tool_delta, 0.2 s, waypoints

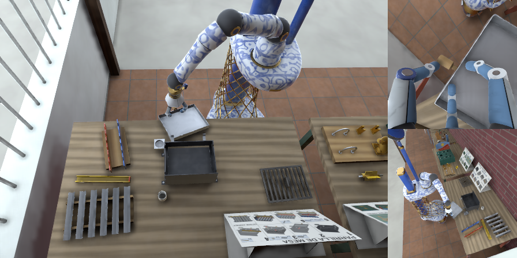R -41 1099 720, -3 100 6, 43 6 -90, 58, tips 0 -37 147, 33 19 147, -32 17 146. Base. Camera 1114, 5 87 48, 100 -6 0

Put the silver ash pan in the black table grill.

R500500501500501500490t500505500i496498500m503500501 B500500500
